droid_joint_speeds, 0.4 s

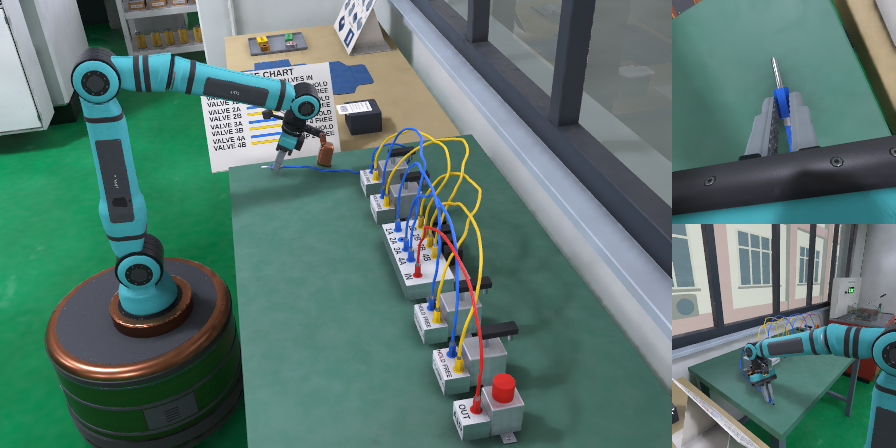R joints -31 -2 113 7 95 15, 437 260 33, -43 -12 -89, -26 97 0, 13. Base. Camera 1271 -1344 1001, -32 77 -55, 94 34 -7

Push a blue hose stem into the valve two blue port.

[0.23, -0.06, -0.33, -0.15, 0.05, -0.34, 1.00, 0.000, 0.000, 0.000]
